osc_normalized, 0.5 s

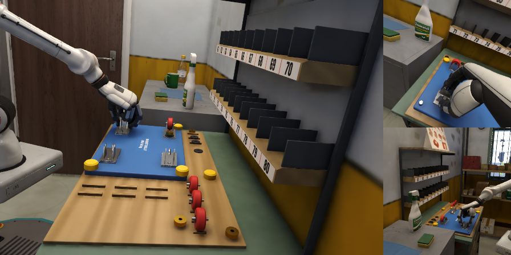R 394 295 58, -6 27 -96, 95 32 3, 27, tips 22 41 177, 34 87 178, 9 92 179, -14 61 79, -31 59 72. Base. Camera 888 -692 423, -20 93 -31, 96 24 12

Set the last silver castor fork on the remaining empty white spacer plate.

[-0.001, 0.004, 0.031, 0.000, 0.000, 0.000, 0.53, -0.013, -0.218, 0.065, 0.018, 0.099, 0.027, 0.008, 0.155, 0.063, 0.000, 0.000, 0.000, 0.000, 0.000, 0.000, 0.000, 0.000, 0.000]
